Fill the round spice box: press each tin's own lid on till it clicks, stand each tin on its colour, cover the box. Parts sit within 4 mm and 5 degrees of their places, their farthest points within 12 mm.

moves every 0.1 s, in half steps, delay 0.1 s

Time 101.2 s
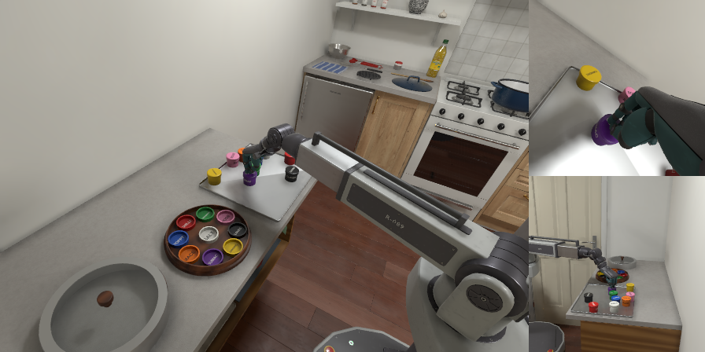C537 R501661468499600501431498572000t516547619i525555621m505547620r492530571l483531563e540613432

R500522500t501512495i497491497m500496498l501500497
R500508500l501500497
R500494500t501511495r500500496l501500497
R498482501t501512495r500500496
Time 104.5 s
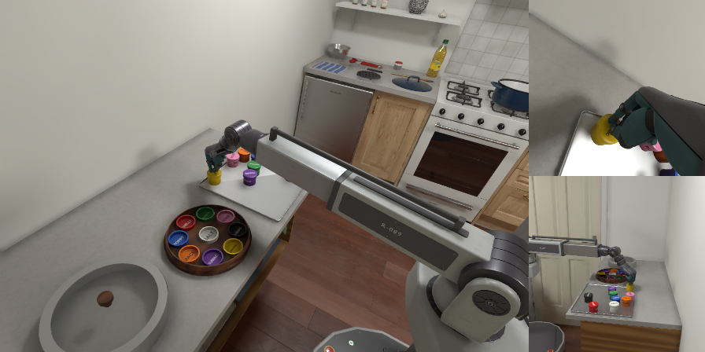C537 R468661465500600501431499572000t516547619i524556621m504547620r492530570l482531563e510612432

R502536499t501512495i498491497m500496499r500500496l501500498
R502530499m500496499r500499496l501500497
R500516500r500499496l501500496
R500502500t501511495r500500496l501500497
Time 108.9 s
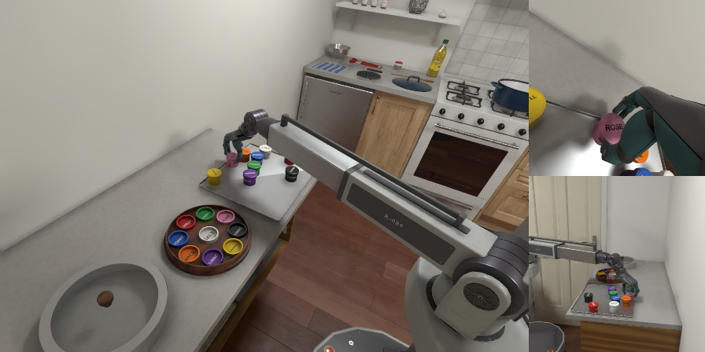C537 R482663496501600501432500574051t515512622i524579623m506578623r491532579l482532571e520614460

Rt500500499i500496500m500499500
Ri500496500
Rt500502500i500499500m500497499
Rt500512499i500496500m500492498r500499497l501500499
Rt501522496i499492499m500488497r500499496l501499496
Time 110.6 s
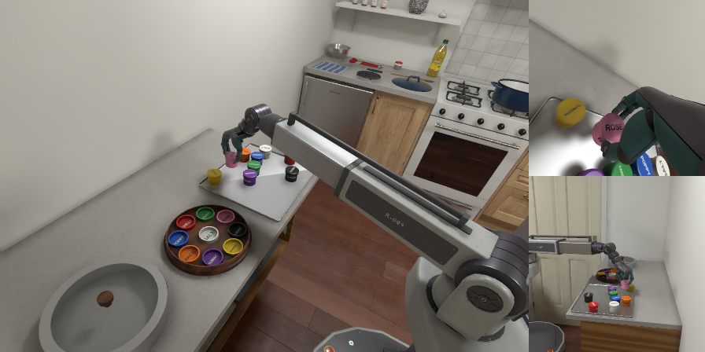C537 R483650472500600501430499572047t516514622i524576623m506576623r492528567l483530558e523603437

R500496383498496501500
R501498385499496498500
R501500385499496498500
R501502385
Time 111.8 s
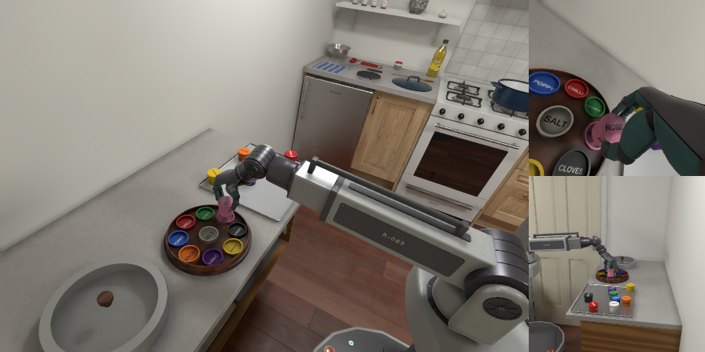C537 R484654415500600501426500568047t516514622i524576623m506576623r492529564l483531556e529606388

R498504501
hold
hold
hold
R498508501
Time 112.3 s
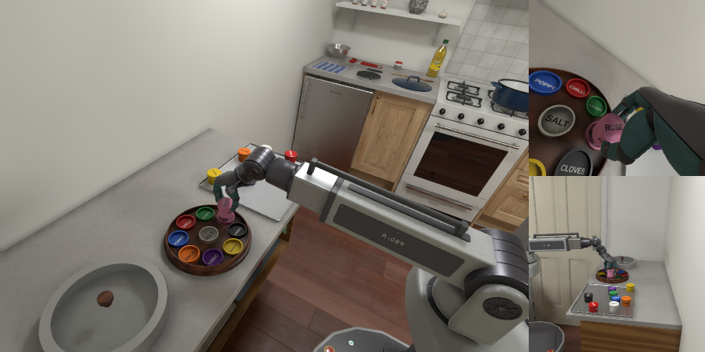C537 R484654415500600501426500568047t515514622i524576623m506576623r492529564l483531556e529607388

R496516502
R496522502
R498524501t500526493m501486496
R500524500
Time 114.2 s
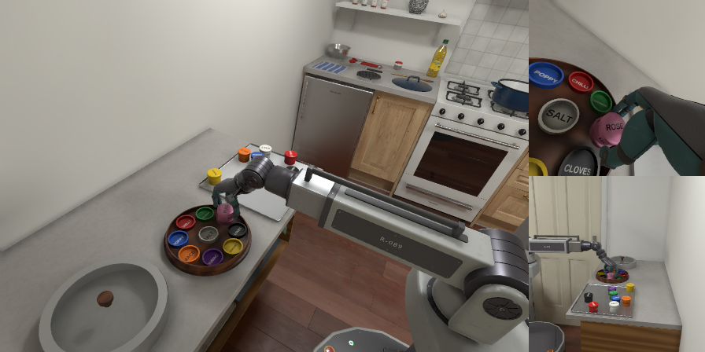C537 R484661415500600501426500568067t515505622i524587622m507587623r492530570l482531561e529613388

R500482504t500503500r500501503l500500503
R502464514r500501503l500500505
R512456543r500501503
R521460572r500501503
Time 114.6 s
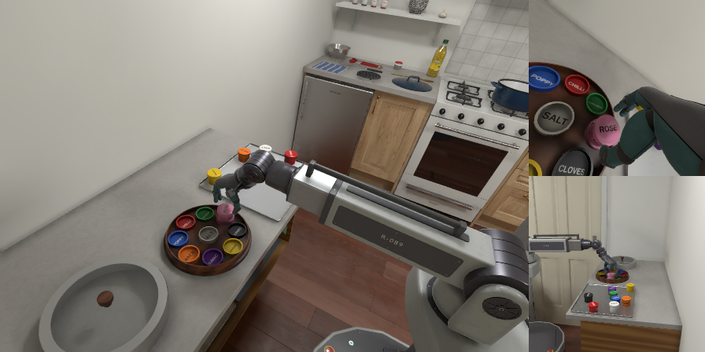C537 R485655419500600501426500568064t515508622i523587623m506587623r492531575l482531568e530608391

R529470595r500501502l500501502
R532482604r500500502
R532490611l500501501
R532494611l500501501
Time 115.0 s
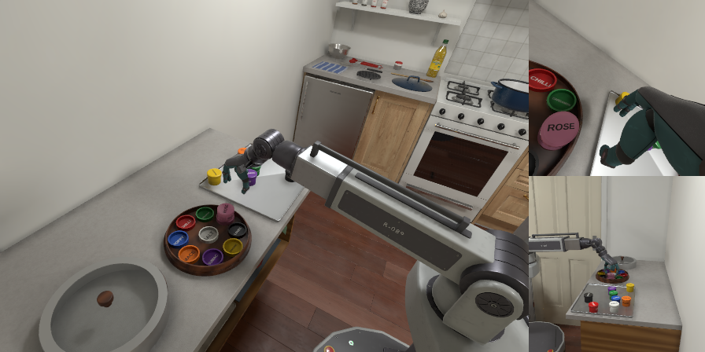C537 R491651440501600500426500567064t515508622i523587623m506587623r492531578l482532570e534604409

R534498610
R534500610
R534500610
R532500611
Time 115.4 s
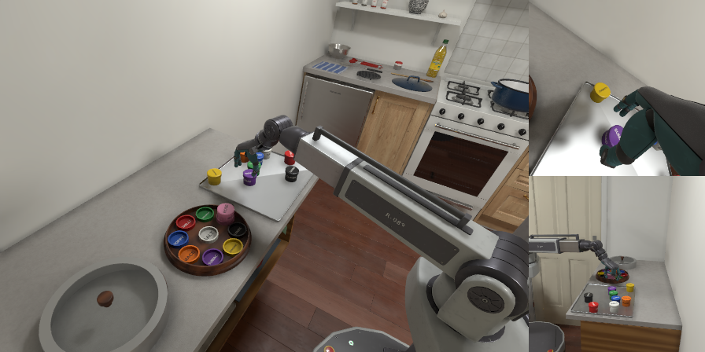C537 R499650463500600500426500567064t515508622i523587623m506587623r492531578l482532570e539603429

R532500609
R533500608
R533502608
R534504610
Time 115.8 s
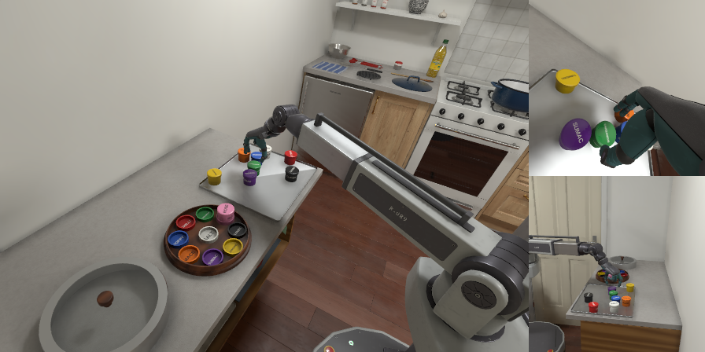C537 R506650486501600500426500567064t515508622i523587623m506587623r492531578l482532570e544603450

R533506608
R532510606
R529516599
R525524586
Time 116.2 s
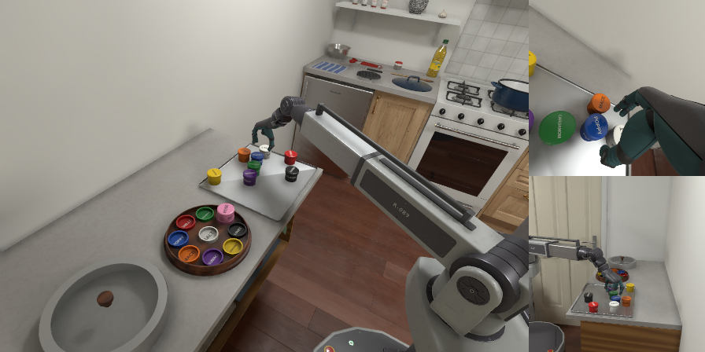C537 R513653508501600500426501567064t515508622i523587623m506587623r492531578l482532570e549605471

R518526556
R508524527
R502516508
R498508501
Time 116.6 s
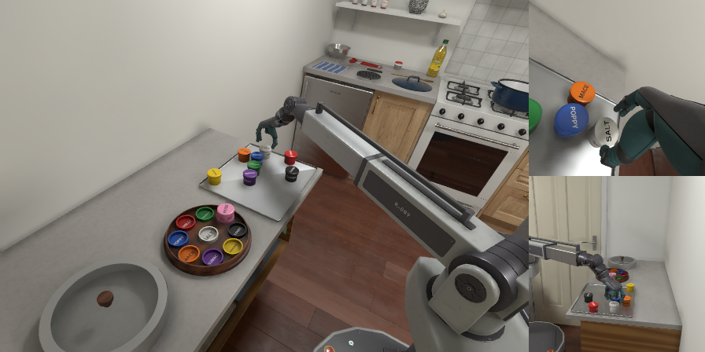C537 R515658516501600500426500567064t515508622i523587623m506587623r492531578l482532570e551609479

hold
hold
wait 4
R496500497
hold
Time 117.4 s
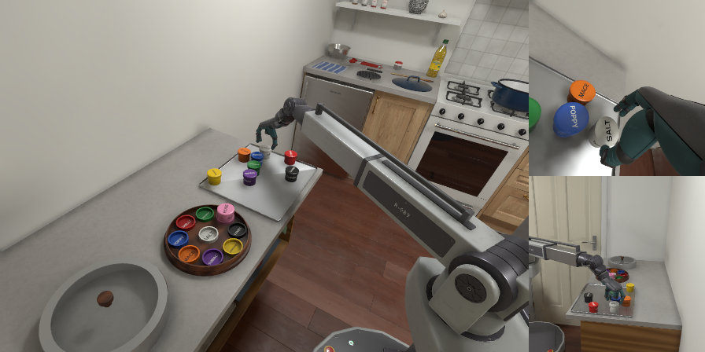C537 R515658516501600501426500568064t515508622i523587623m506587623r492531578l482532570e551609478

hold
hold
R498512501
R498524501
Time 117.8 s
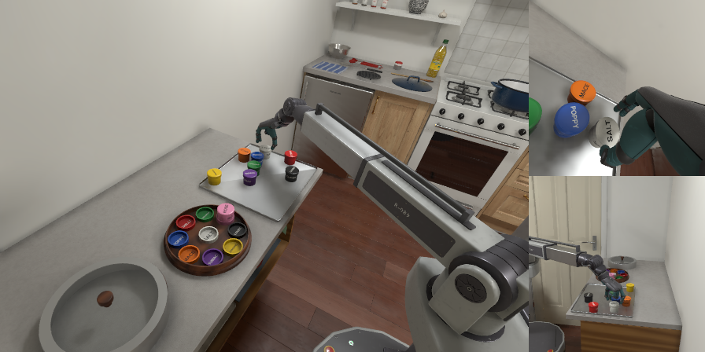C537 R515659516501600501426500568064t515508622i523587623m506587623r492531578l482532570e551610478

R499528498
R499522498
hold
R497502499
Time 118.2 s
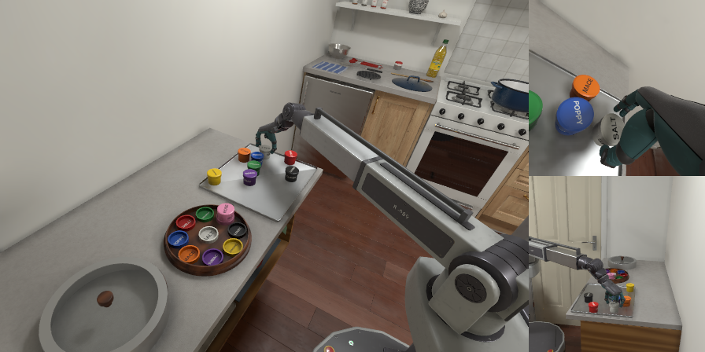C537 R515663516501600500426500568064t515508622i523587623m506587623r492531578l482532570e551614478

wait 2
Rt500501500i500496500m500498500
R499500498t500504500i500493500m500495500
hold
Rt500504500i500493500m500495500
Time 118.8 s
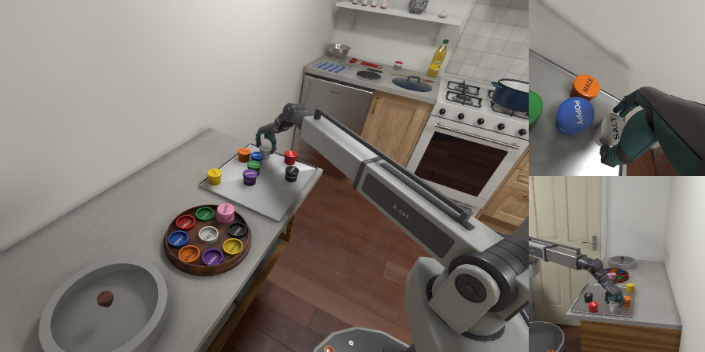C537 R515663516501600501426500568056t515511622i523581623m506583623r492531578l482532570e551614478

Ri500494500m500495500
Rt500502500i500494500m500495500
Rt500498500i500501500m500495500
Ri500501500m500495500
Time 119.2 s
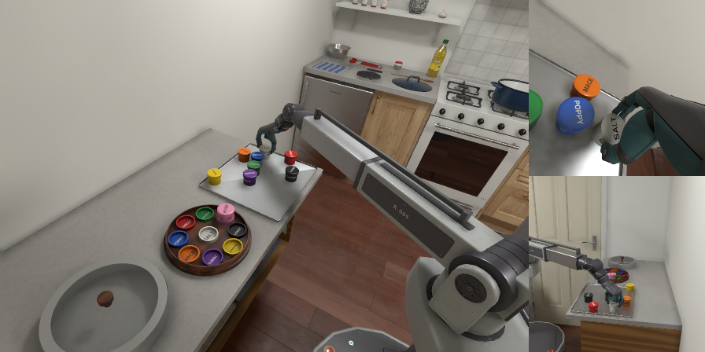C537 R515663516501600501426500568051t515512622i524577623m506578623r492531578l482532570e551614478

Rt500502500i500499500m501500500
Rt501513499i500494500m500497499r500500498l501500499
Rt501523496i499489499m500493498r500499496l501499496
Rt502526494i499487498m499488496l502499496
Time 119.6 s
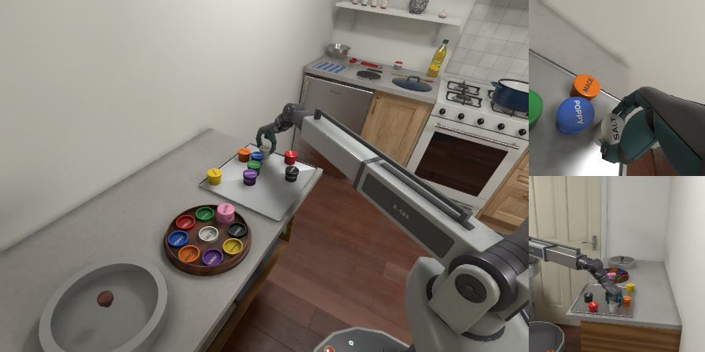C537 R515663516501600500426500568048t515514622i524577623m506578623r492531577l482532569e551614478

Rr500499496l502499496
Rt502524494i499485498m500486496r500499496l502500496
R500494500r500499496l501499496
R497472499m500487497r500499496l501499496
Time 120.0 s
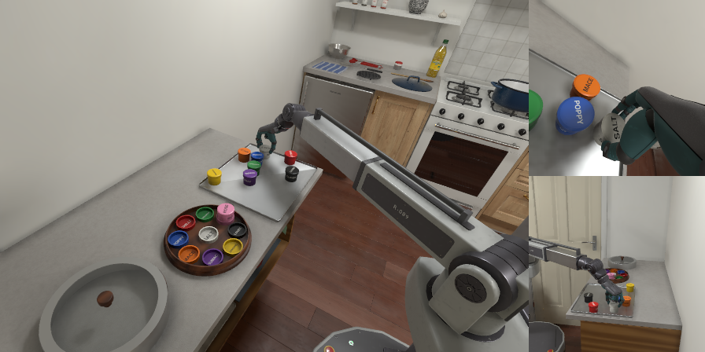C537 R515663516501600500426500568047t515515622i524576623m506577622r492530573l484531563e551614478

R497446499i498486498r500499496l500499496
R495420494
R493408486500498500500r500499496l500500498
R487422462r500499496l500501498
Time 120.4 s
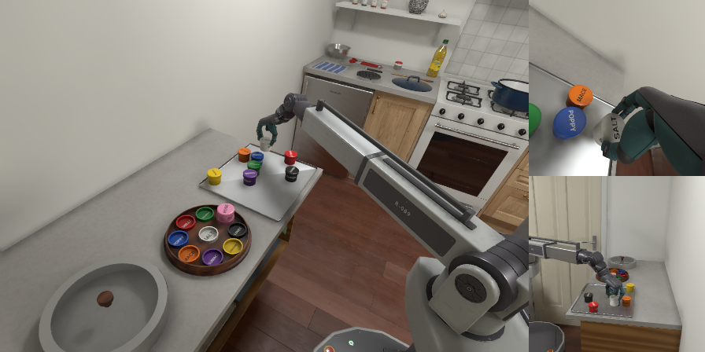C537 R515649515501600501426500567047t515515622i524577623m506577623r492529569l483530559e550601477

R477448438500498500500
R467474412500496500500t501524494r500500496l500501499
R460492397500494500500
R459500389
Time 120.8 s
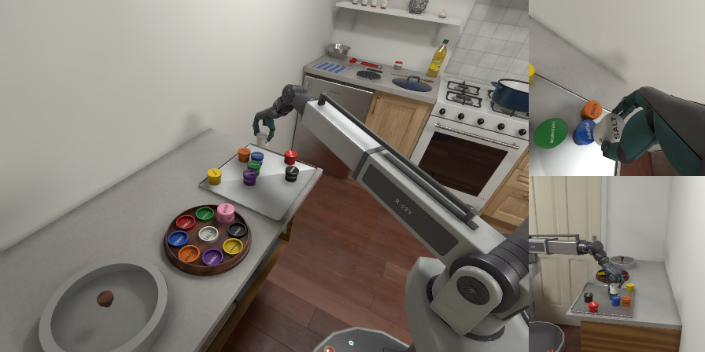C537 R509642499500600501424500565047t515515622i524577623m506577623r492528565l483531557e546595462

R460500386498496501500
R460498388497494499500
R459498389
R459500389500496500500
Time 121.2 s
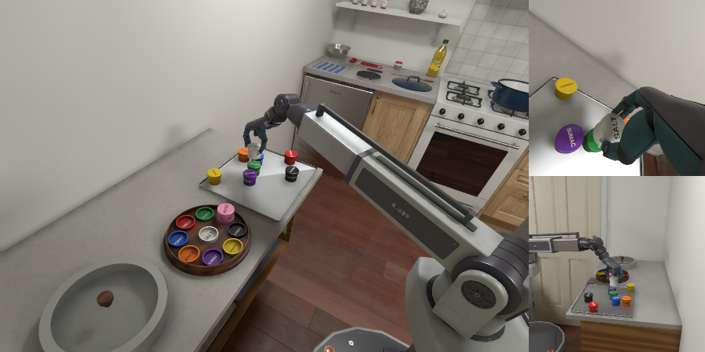C537 R501641475501600501422500563047t515515622i524577623m506577623r492528565l483531557e541595442

R458500387500494500500
R459500389500494500500
R459500389498494501500
R460500388
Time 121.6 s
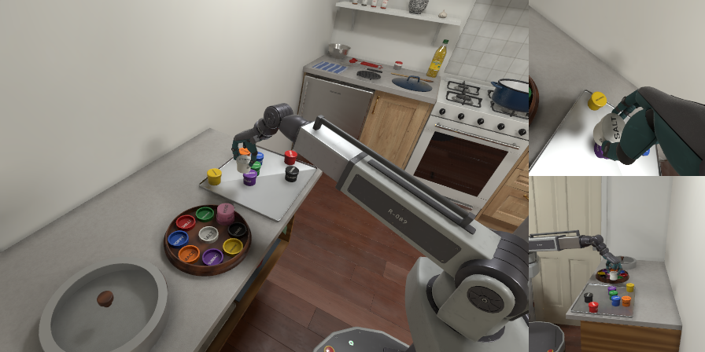C537 R493642452500600501420499560047t515515622i524577623m506577623r492528565l483531557e536596421

R459500389497496499500
R460500391499494498500
R460500391500494500500
R460502388498496501500
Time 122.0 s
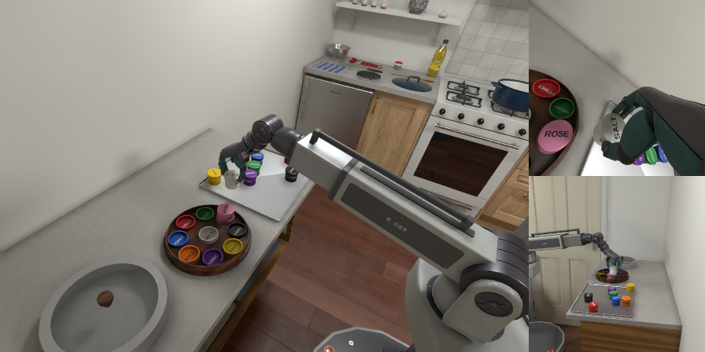C537 R485642429501600501418500557047t515515622i524577623m506577623r492528565l483531557e530596402

R460506391498496501500
R460514391498494501500
R461522394
R468534409500496500500
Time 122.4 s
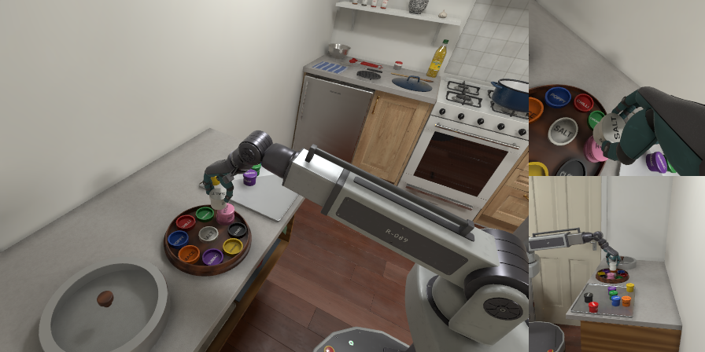C537 R477644406500600501416500555047t515515622i524577623m506577623r492528565l483531557e525598384

R473544429500496500500
R483544459
R492536484
R498520496
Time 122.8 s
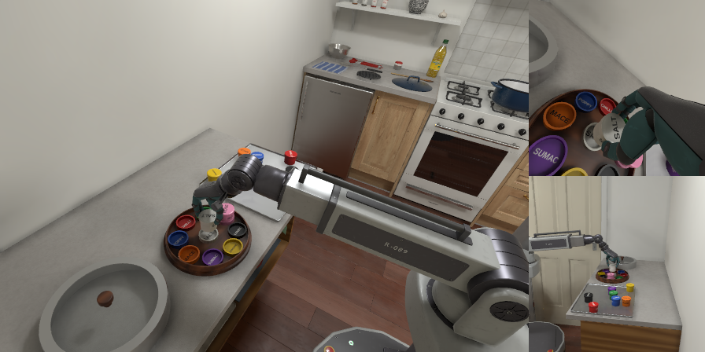C537 R473653396500600501416499554047t515515622i524577623m506577623r492528565l483531557e522605375

R500510500
hold
hold
R498500501
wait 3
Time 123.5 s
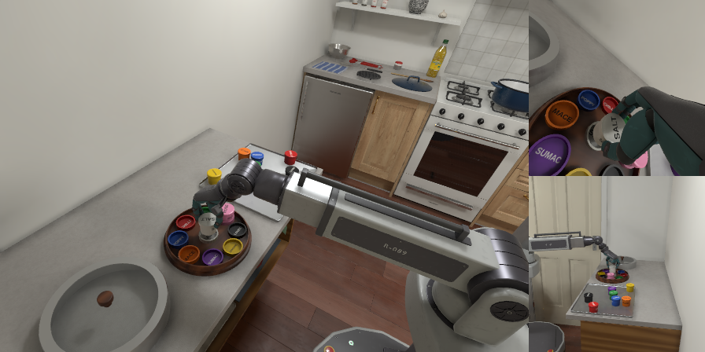C537 R473654395500600501416499553047t515515622i524577623m506577623r492528565l483531557e522607375

R501500502
hold
R499500503
R499500503
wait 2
R497508499
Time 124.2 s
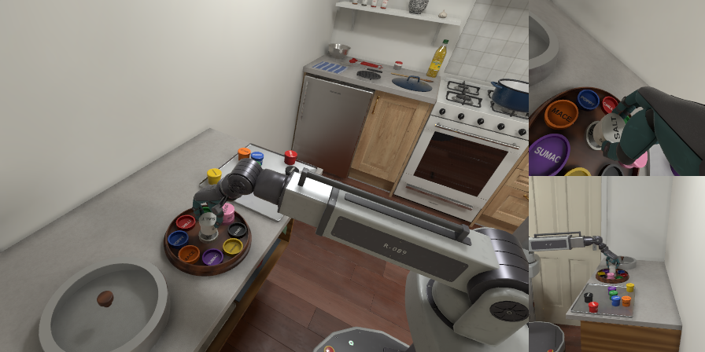C537 R473654396500600501415499553047t515515622i524577623m506577623r492528565l483531557e523607376

R496518497
R498524496
R499524498
R500524500
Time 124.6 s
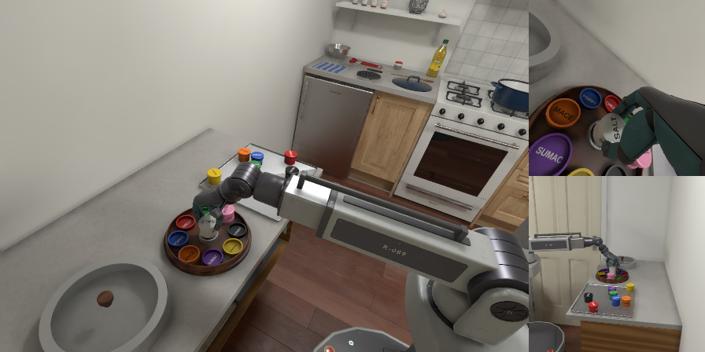C537 R473658395500600501416499554047t515515622i524577623m506577623r492528565l483531557e522610375

R498522501
R498512501
hold
hold
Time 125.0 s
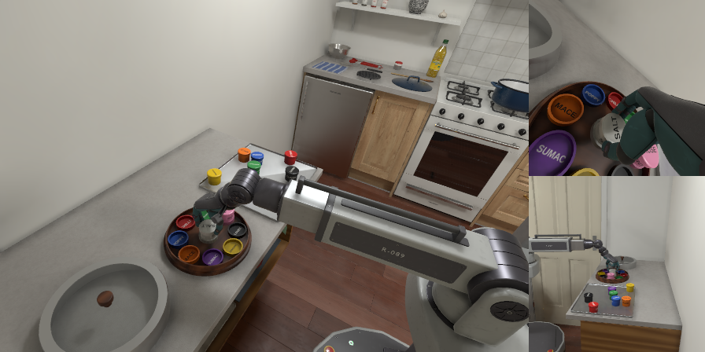C537 R473661395500600501416499553048t515514622i523577623m506578623r492528565l483531557e522612375

Rt502519496i498489499m501490498
Rt501506499i499496499m500497499r500500499
Rt500499500i500501500m500501500r500500499
Rr499500500
Rt500499500r499500500
Rt500499500i500501500m500501500r500500499
Rt500497500i500503500m500503500r501500500
Rt500494500i500508500m500507500r500500503l500500504
Rt501494499i500508500m500508500r499501506
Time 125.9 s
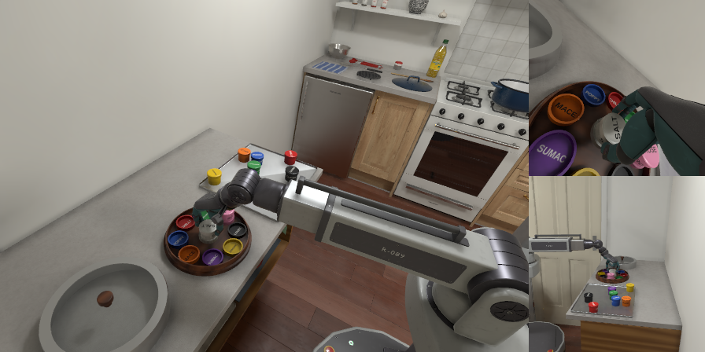C537 R473661395500600501415499553056t514510622i524582623m506582623r492528566l483531558e522613375

Rt501497500i500505500m500505500r499501505l499500509
Rr500501503l500500505
Rt500501500r500501503l500500506
R499498503r500501503l501500505
